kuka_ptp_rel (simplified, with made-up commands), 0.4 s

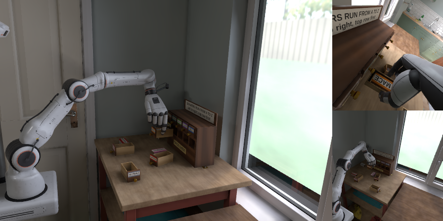R joints -17 37 54 -69 115 69, 731 86 133, 8 11 -99, 0 -99 -12, 30, tips 22 32 176, 22 101 178, 9 64 88, -15 61 79, -31 60 72. Torso joints 374. Base. Camera 192 -1229 600, 39 89 -25, 92 -39 3

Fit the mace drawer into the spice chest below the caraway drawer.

PTP_REL {A1 0.31, A2 1.69, A3 -2.70, A4 -0.11, A5 0.50, A6 -0.55}
GRIP(14.4)
